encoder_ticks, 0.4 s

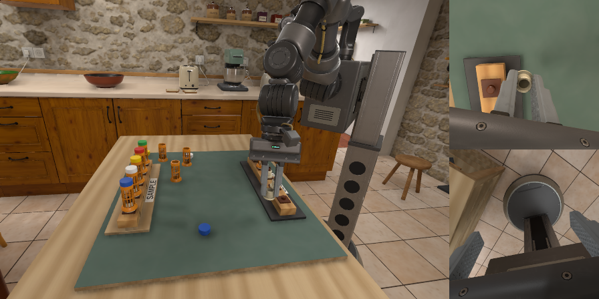R joints 149 3 -96 112 -57 52 -147, 317 15 1144, 0 0 -100, 0 -100 0, 110. L joints 11 141 -90 120 -18 9 24, 21 708 929, -12 21 -97, 87 50 0, 18. Torso joints 646. Base. Camera -152 1160 1222, 52 -76 -38, -82 -58 5
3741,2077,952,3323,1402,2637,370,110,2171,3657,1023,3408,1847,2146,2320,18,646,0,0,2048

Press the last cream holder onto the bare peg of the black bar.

3742,2076,952,3322,1402,2637,369,110,2195,3692,976,3499,1860,2084,2303,0,646,0,0,2048
